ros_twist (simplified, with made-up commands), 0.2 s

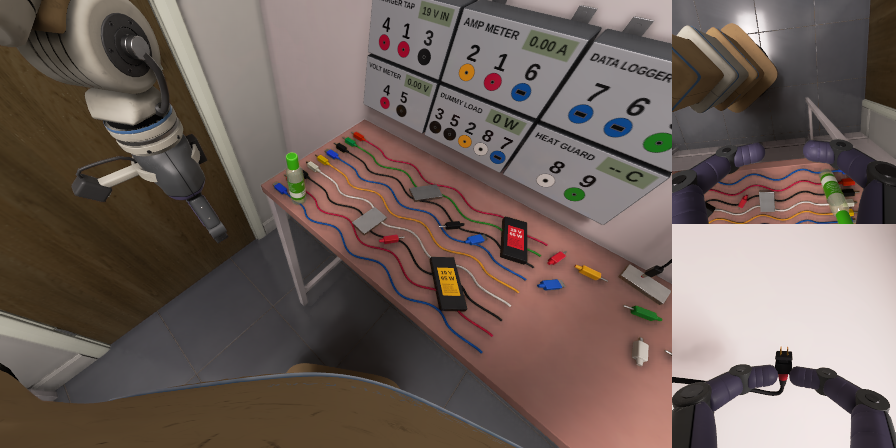R 462 -424 879, 96 8 26, -27 41 87, 9, tips 0 -14 130, 0 12 130. L 289 232 206, 0 0 -100, 64 77 0, 32, tips 0 25 130, 0 -24 131. Base. Head 9 54. Camera 88 11 525, 58 9 -81, 16 -99 0

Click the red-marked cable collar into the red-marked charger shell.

right_twist: {linear: {x: 0.002, y: 0.003, z: 0.000}, angular: {x: 0.00, y: 0.00, z: 0.00}}
right_gripper: {position: 0.000}
right_thumb: {thumb_x: 0.000, thumb_y: 0.000, thumb_z: 0.000}
right_index: {index_x: 0.000, index_y: 0.000, index_z: 0.000}
left_twist: {linear: {x: 0.001, y: 0.002, z: -0.001}, angular: {x: 0.00, y: 0.00, z: 0.00}}
left_gripper: {position: 0.032}
left_thumb: {thumb_x: 0.000, thumb_y: 0.000, thumb_z: 0.000}
left_index: {index_x: 0.000, index_y: 0.000, index_z: 0.000}
cmd_vel: {linear: {x: -0.137, y: -0.234}, angular: {z: -0.06}}
head: {pan: 0.00, tilt: 0.00}
